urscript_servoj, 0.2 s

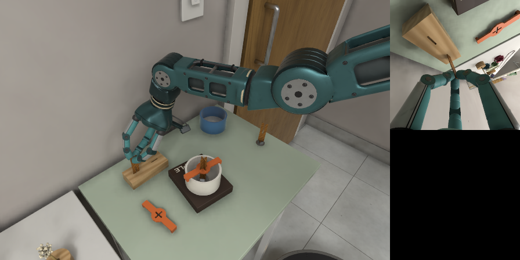R joints -1 48 39 -1 -68 -93, 687 103 87, 22 63 -74, -27 77 58, 1, tips 0 -8 152, 10 6 152, -7 4 152. Torso joints 712. Camera 350 416 558, 34 -67 -66, -89 -46 1
servoj([-0.0210, 0.8432, 0.6851, -0.0183, -1.1847, -1.6158])
rq_move(252)
set_thumb([0.000, -0.008, 0.152])
set_index([0.010, 0.006, 0.152])
set_middle([-0.007, 0.004, 0.152])
set_torso([0.712])

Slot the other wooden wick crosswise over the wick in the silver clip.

rq_move(255)
set_thumb([0.000, 0.000, 0.148])
set_index([-0.001, 0.000, 0.146])
set_middle([0.004, -0.002, 0.146])
